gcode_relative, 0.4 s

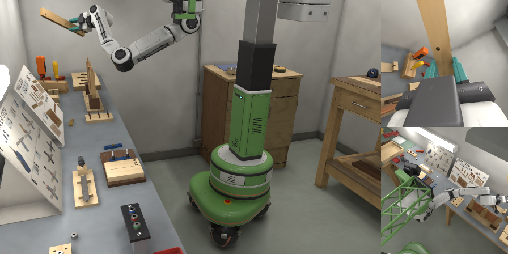R 868 -418 420, 76 -62 -21, -12 -45 88, 39. Base. Camera 913 1624 622, -33 -86 -38, -94 34 4

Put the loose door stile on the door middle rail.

G91 G1 X-0.4 Y0.2 Z0.4 A0.0 B0.0 C0.0 S29.6
M100 (base) -73.4 35.0 0.1
